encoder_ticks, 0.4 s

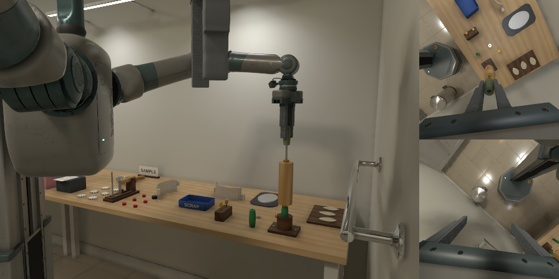R joints 5 111 29 130 -51 100 -132, 327 -407 528, 0 0 -100, 0 100 0, 128. L joints 113 35 -117 72 -68 83 153, 723 310 379, 0 0 -100, 85 52 0, 26. Torso joints 782. Base. Camera 280 -780 491, 13 98 -11, 99 -14 0
2107,3314,2376,3524,1463,3185,544,128,3328,2445,722,2865,1271,2997,3787,26,782,0,0,2048

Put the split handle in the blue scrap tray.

2106,3315,2376,3524,1464,3184,544,128,3395,2451,723,2849,1304,3066,3766,0,782,0,0,2048
